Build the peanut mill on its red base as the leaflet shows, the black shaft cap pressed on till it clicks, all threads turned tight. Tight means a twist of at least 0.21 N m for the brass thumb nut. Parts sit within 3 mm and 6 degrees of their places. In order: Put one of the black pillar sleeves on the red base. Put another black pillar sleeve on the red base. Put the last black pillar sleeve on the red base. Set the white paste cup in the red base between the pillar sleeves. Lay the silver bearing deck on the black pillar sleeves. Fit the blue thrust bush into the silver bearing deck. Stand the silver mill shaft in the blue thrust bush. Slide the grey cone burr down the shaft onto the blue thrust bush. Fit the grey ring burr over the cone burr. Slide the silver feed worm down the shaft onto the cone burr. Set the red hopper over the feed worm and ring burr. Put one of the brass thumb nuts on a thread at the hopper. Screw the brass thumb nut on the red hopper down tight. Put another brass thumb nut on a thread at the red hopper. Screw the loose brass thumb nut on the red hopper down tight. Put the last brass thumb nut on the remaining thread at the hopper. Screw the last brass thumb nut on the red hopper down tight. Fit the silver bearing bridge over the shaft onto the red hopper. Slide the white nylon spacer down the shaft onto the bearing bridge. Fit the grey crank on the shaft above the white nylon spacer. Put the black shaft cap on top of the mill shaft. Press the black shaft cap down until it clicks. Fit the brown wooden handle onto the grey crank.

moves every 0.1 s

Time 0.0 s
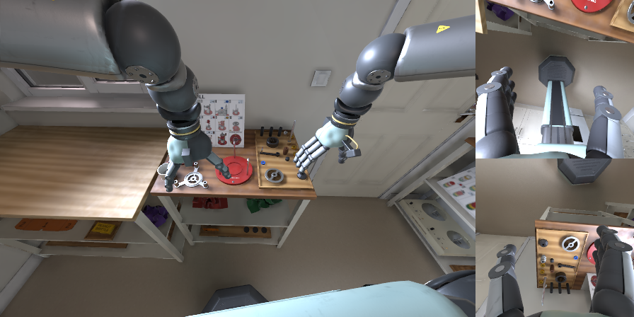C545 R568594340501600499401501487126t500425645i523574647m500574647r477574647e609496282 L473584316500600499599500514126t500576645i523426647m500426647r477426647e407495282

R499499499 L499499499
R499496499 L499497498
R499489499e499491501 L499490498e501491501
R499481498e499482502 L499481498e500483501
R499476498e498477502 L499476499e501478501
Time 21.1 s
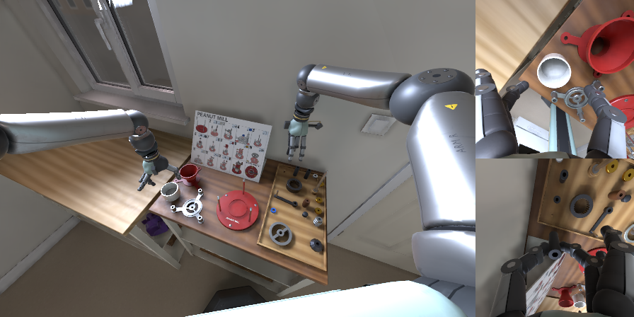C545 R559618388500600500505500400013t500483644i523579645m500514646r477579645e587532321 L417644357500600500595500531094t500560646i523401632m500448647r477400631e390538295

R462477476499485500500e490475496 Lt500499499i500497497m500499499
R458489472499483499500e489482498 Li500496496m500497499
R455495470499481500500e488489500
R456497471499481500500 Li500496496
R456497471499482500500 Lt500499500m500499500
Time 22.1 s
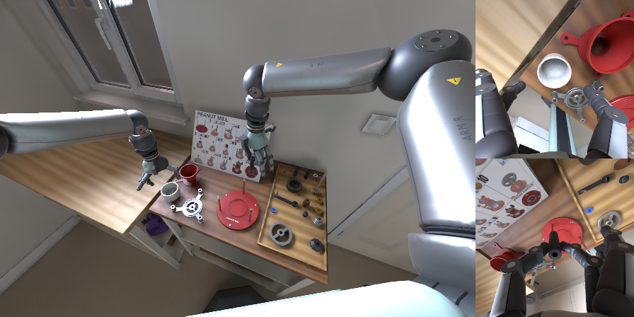C545 R512613359502600498567497426013t500483644i523579645m500514646r477579645e572520321 L417644357500600500595500531096t500558645i523401632m500444646r477398629e391538295

R470516480500487500500
R481524487500492500500
R492522493e490510505
R499514498500499501500
R502506499
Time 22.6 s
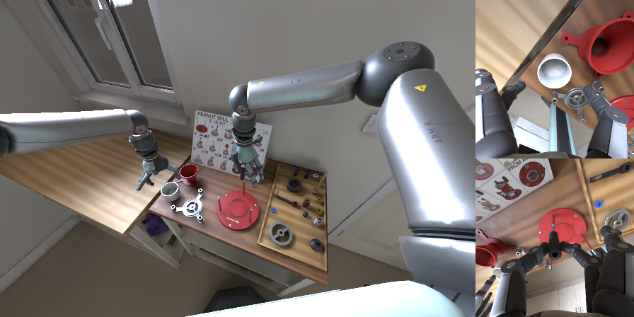C545 R505623354502600498574497433013t500483644i523578645m500514646r477579645e565524323 L417644357500600500595500531096t500558645i523401632m500444646r477398629e391538295

hold
hold
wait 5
R501499499
hold
hold
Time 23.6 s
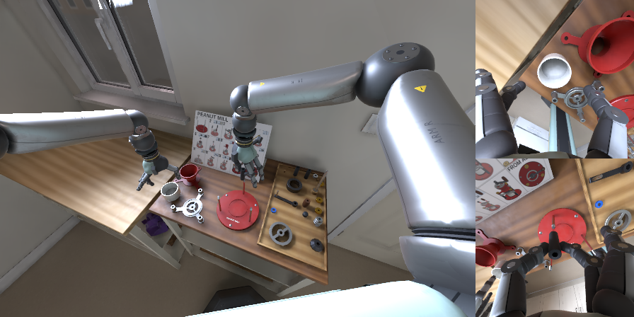C545 R505623355502600498574497433013t500483644i523578645m500514646r477579645e566524323 L417644357500600500595500531096t500558645i523401632m500444646r477398629e391538295

R501499499
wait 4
R504501503499500499500
R507502506498500499500
R506505506498500499500
R504507504498500499500
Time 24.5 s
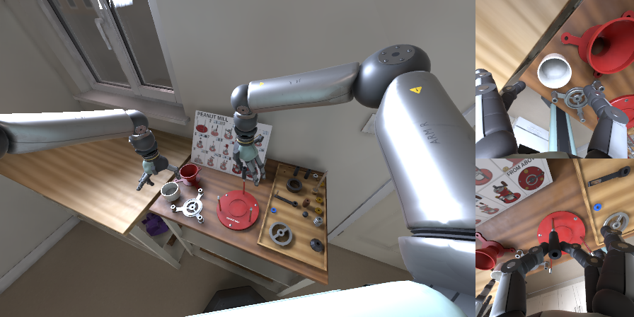C545 R507624357503600496574495433013t500483644i523578645m500514646r477579645e565525324 L417644357500600500595500531096t500558645i523401632m500444646r477398629e391538295

R502507500
R501506499
R501506498
R501505498
R501503499
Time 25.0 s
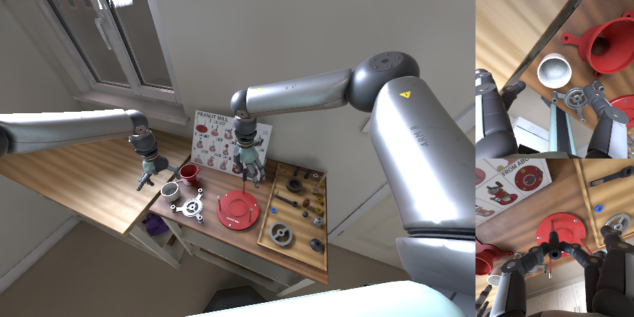C545 R507628357504600494574493433013t500483644i523578645m500514646r477579645e564527324 L417644357500600500595500531096t500558645i523401632m500444646r477398629e391538295

hold
hold
hold
R501505498
R501512498
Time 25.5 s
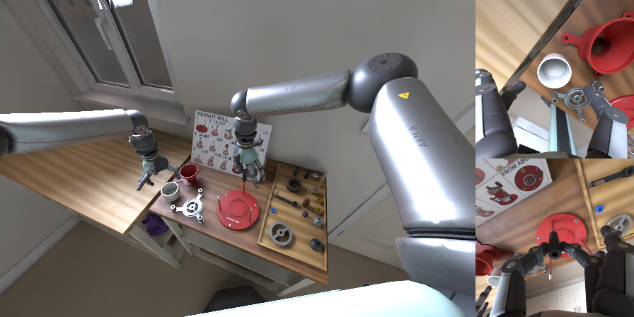C545 R507630357504600494574494433013t500483644i523578645m500514646r477579645e564528325 L417644357500600500595500531096t500558645i523401632m500444646r477398629e391538295

R501520499
R501525500
R501528499
R501528499
R501528499
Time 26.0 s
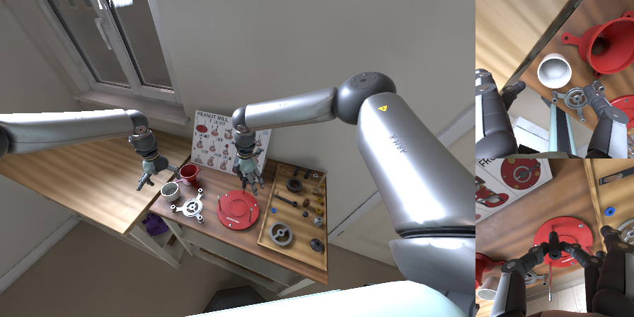C545 R507643357504600494574493434013t500483644i523578645m500514646r477579645e562537327 L417644357500600500595500531096t500558645i523401632m500444646r477398629e391538295

R501527499
R502524499m500481491r500499501
R502520499
R501514499
R501508499
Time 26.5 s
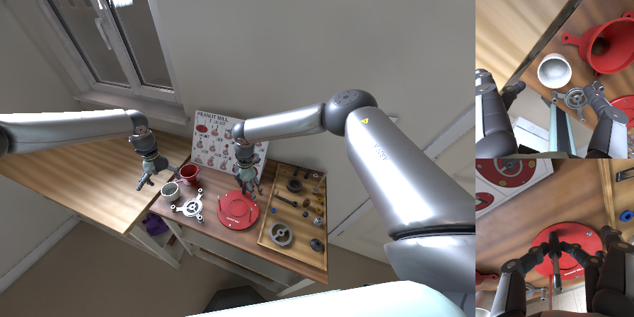C545 R507656357504600494574493434013t500483644i523578645m500514646r477578645e560545328 L417644357500600500595500531096t500558645i523401632m500444646r477398629e391538295

R501503499
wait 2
Rt500505498m500490496
Rt500501500m500499500
Rt500499500m500501500
hold
Rt500499500m500500499
Rt500499500m500501500
Rt500495500i500502499m500505500r500502499
Rt500492500i500512494m500508500r500513493
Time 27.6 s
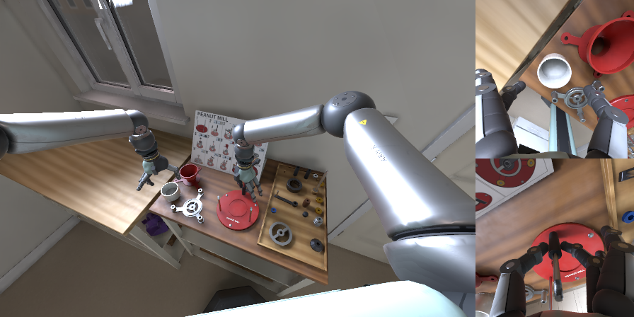C545 R507657357504600494574493434019t500481644i523579644m500517646r477578645e560545328 L417644357500600500595500531096t500558645i523401632m500444646r477398629e391538295

Ri500517490r500519489
R501499499t500496500i500516490m500504500r500519488
Ri500513491m500502501
Ri500509493r500506495
Ri500506495r500504496
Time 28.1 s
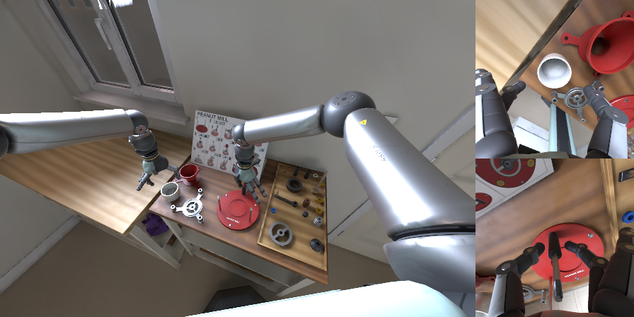C545 R507657357504600494574493434032t500474645i523600632m500524647r477598633e560545328 L417644357500600500595500531096t500558645i523401632m500444646r477398629e391538295

Rr500504496
Ri500504496
Ri500504496r500502498
hold
R501495499
R501487499r500502498
R501473499r500503497
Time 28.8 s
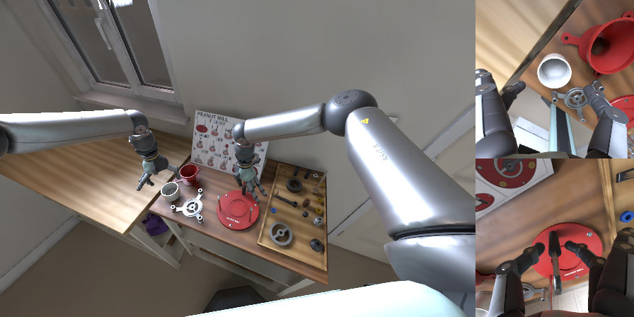C545 R508654357504600494574494434032t500474645i523599632m500524647r477596635e560544328 L417644357500600500595500531096t500558645i523401632m500444646r477398629e391538295

R500459498e503474496
R502450499500501500500e505468494
R505447501500502500500r500505496
R515453505500505500500
R530464511500510500500
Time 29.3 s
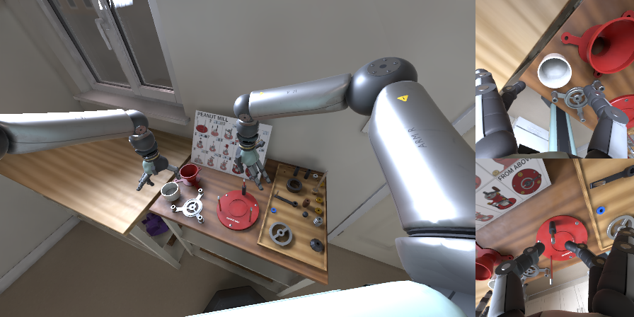C545 R510629359503600495572494431032t500474645i523599632m500524647r477597634e566528325 L417645357501600500595500531096t500558645i523401632m500444646r477398629e391538295

R542478516501514500500r500504496
R549491519501516501500r500504497
R552500519501517501500
R551503519501517500500r500504496
R550502519501517500500r500502498
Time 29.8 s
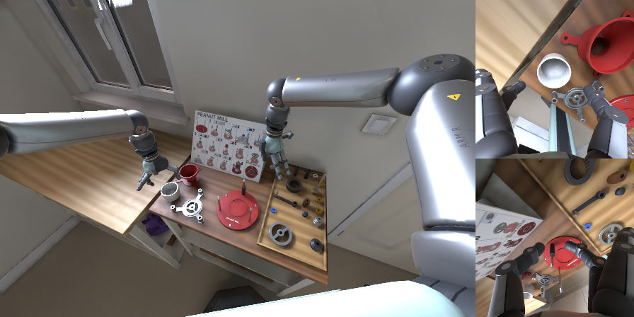C545 R535625369501600496548496412032t500474645i523599632m500524647r477602630e583528320 L417645357500600500595500531096t500558645i523401632m500444646r477398629e390538295

R549502519502518500500e518504495
R550502519502518499500
R550501520502517499500
R549504519502517500500
R548507519501517500500
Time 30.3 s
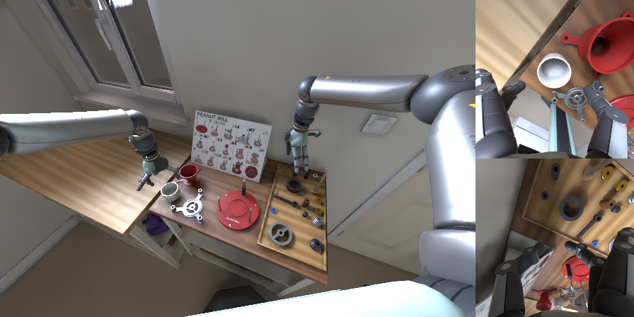C545 R562626380500600499516499401032t500474645i523599632m500524647r477603629e594531317 L417645357500600500595500531096t500558645i523401632m500444646r477398629e390538295

R542515516501515499500t500499501m500501500
R532525512502511499500
R521533508501507499500t500499500
R511534503501504499500e495526507
R503528500e497524505
